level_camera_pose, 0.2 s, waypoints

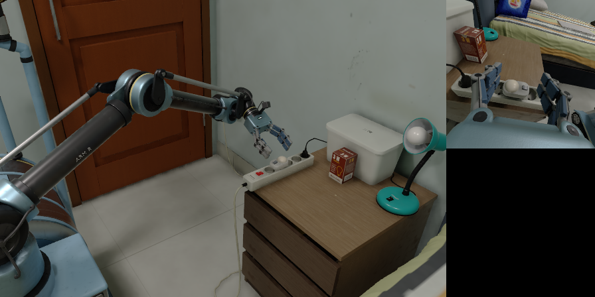R 195 732 1204, 51 41 -75, -83 1 -56, 86. Camera 843, 0 52 85, 100 0 0
R549683551551541425417501444086

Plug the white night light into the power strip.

R543670553551542425417500444086
